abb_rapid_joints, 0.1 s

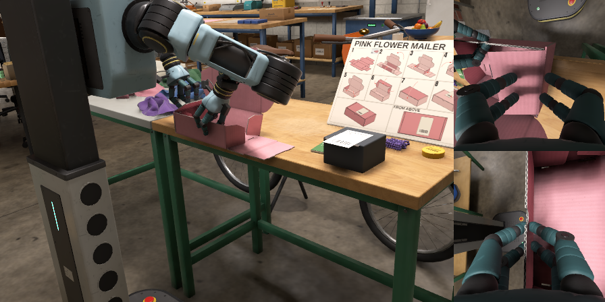R joints 47 46 -73 117 79 -65 68, 341 -35 869, -14 51 -85, 98 -6 -20, 0, tips 18 -7 130, 19 6 130, -19 8 130, -19 -5 130. L joints 24 39 -32 118 66 -92 -45, 409 109 915, 3 -44 -90, 6 90 -44, 38, tips 19 29 123, 19 -25 122, -19 -25 122, -19 24 122. Torso joints 723. Base. Camera -555 -1031 1282, 66 67 -35, 69 -72 -7
T_ROB_R: MoveAbsJ [46.9,46.4,-72.7,117.4,79.0,-65.5,68.1], vmax, fine, tool0;
T_ROB_R: g_MoveTo 0.0;
T_ROB_R: Set_thumb [18.5,-7.4,129.8];
T_ROB_R: Set_index [18.6,5.5,129.8];
T_ROB_R: Set_middle [-18.6,8.0,130.3];
T_ROB_R: Set_ring [-18.6,-4.9,130.2];
T_ROB_L: MoveAbsJ [23.7,38.7,-31.7,118.3,65.8,-91.6,-44.6], vmax, fine, tool0;
T_ROB_L: g_MoveTo 38.3;
T_ROB_L: Set_thumb [18.6,29.3,122.5];
T_ROB_L: Set_index [18.6,-25.2,121.8];
T_ROB_L: Set_middle [-18.6,-24.5,122.4];
T_ROB_L: Set_ring [-18.6,24.3,122.4];
Set_torso [723.2];
Set_base [0.0,0.0,0.0];

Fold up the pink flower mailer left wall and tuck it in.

T_ROB_R: MoveAbsJ [47.0,46.2,-72.7,117.2,79.2,-65.6,68.0], vmax, fine, tool0;
T_ROB_R: Set_thumb [18.5,11.2,119.2];
T_ROB_R: Set_index [18.6,-19.5,114.1];
T_ROB_R: Set_middle [-18.6,-21.6,110.5];
T_ROB_R: Set_ring [-18.6,21.4,112.1];
T_ROB_L: MoveAbsJ [23.6,38.8,-31.7,118.2,65.7,-91.4,-44.8], vmax, fine, tool0;
T_ROB_L: g_MoveTo 37.6;
T_ROB_L: Set_thumb [18.6,29.4,122.0];
T_ROB_L: Set_index [18.6,-24.2,121.3];
T_ROB_L: Set_middle [-18.6,-24.6,120.5];
T_ROB_L: Set_ring [-18.6,24.5,121.4];
Set_base [0.2,0.0,0.0];
